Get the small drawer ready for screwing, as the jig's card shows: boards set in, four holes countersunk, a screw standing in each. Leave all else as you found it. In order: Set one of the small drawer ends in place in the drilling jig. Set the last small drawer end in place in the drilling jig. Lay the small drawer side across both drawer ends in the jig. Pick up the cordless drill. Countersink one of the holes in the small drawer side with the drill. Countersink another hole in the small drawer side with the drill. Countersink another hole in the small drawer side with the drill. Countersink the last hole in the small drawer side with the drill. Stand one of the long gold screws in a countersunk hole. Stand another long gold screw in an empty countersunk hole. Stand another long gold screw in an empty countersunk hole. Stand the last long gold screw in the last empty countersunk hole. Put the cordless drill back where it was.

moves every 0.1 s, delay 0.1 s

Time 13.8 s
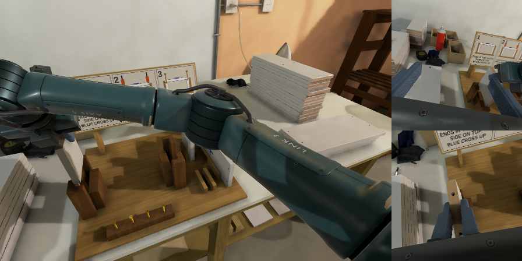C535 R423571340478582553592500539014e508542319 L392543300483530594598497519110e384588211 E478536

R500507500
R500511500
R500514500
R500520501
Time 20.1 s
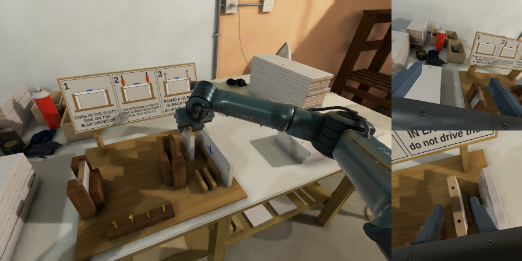C535 R492599390478582553592500539044e571559329 L392543300483530594598497519110e384588211 E478536

R498509506
hold
hold
R500499500500500500460
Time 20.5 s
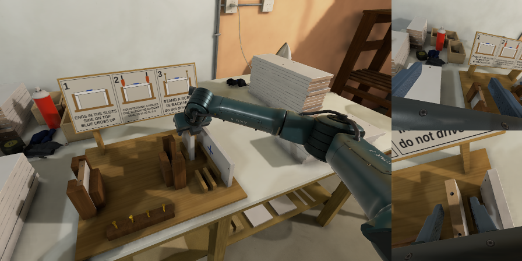C535 R491603392478582553592500539044e570560329 L392543300483530594598497519110e384588211 E478536

R500500500500500500460
R500500500500500500460
R500500500500500500464
hold
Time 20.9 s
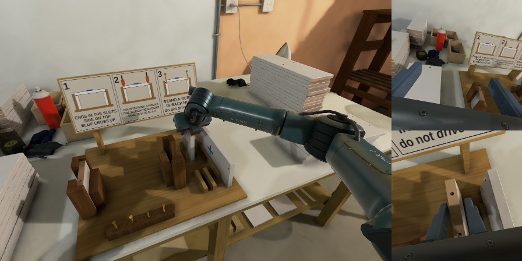C535 R491603392478582553592500539018e570560329 L392543300483530594598497519110e384588211 E478536

hold
hold
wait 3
R500490499
R500478499
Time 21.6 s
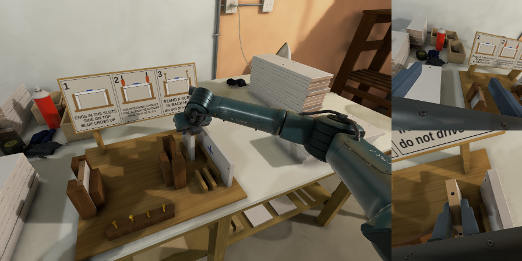C535 R491603392478582553592500539014e570559329 L392543300483530594598497519110e384588211 E478536

R500465500
R500456500
R499449500
R499448498
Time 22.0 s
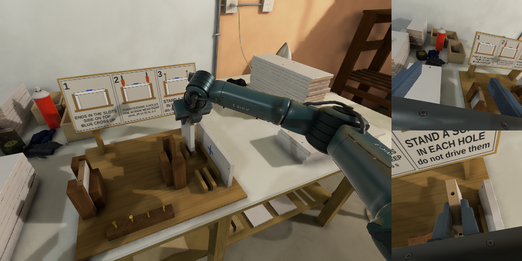C535 R491586392478582553592500539014e570552330 L392543300483530594598497519110e384588211 E478536

R495453489
R490462478
R485479465e495488502
R482494456e496494501
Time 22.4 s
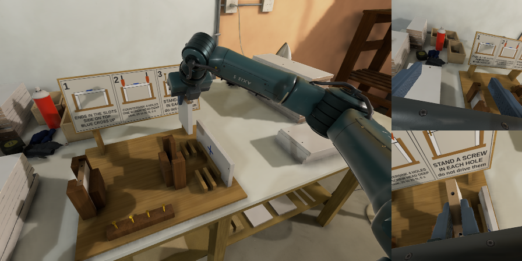C535 R488567386478582553592500539014e568544331 L392543300483530594598497519110e384588211 E478536

R481501453
R481504456
R486510469
R492513482
